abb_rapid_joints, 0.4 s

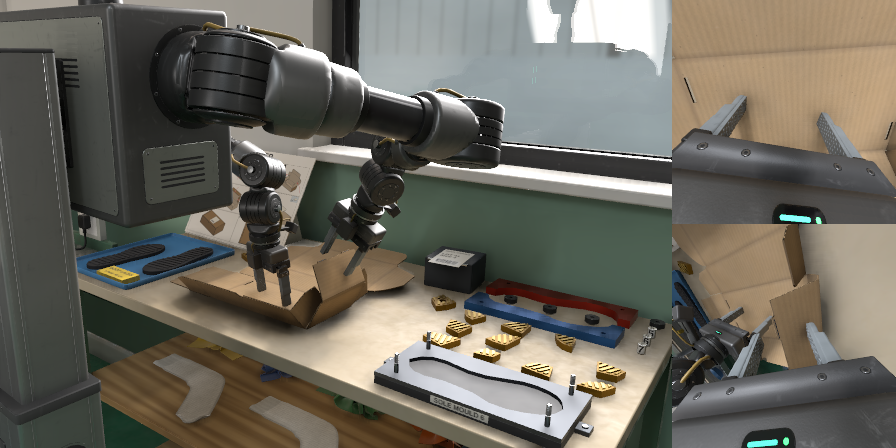R joints 77 25 -97 93 -52 2 151, 513 -50 930, -3 50 -87, 6 -87 -50, 61. L joints 74 16 -112 92 -60 -23 151, 487 121 816, 14 -3 -99, -22 -98 0, 99. Torso joints 830. Base. Camera -444 -859 1346, 73 63 -26, 65 -76 1
T_ROB_R: MoveAbsJ [76.6,25.2,-96.5,92.9,-51.9,1.6,150.6], vmax, fine, tool0;
T_ROB_R: g_MoveTo 60.7;
T_ROB_L: MoveAbsJ [74.0,16.3,-111.8,91.9,-60.1,-23.2,150.8], vmax, fine, tool0;
T_ROB_L: g_MoveTo 99.3;
Set_torso [830.2];
Set_base [0.0,0.0,0.0];

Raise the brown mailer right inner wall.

T_ROB_R: MoveAbsJ [76.1,20.3,-95.5,90.7,-52.4,0.3,152.8], vmax, fine, tool0;
T_ROB_R: g_MoveTo 60.6;
T_ROB_L: MoveAbsJ [73.4,15.8,-112.1,90.8,-59.4,-23.3,150.0], vmax, fine, tool0;
T_ROB_L: g_MoveTo 99.9;
